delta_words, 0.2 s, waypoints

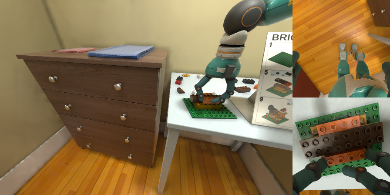R 241 198 307, 3 100 2, 98 -3 -20, 38, tips 0 -29 144, 12 44 147, -12 8 141. L -265 -134 -16, 0 100 0, 70 0 72, 126, tips 0 75 145, 12 -74 147, -12 -74 147. Base. Head -46 32. Camera 255, 0 53 85, 100 0 0

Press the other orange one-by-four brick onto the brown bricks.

R down 6 away 1 tipaway 0 close 15t500526491i500458489m500499500 L right 0 B500500500 E501500
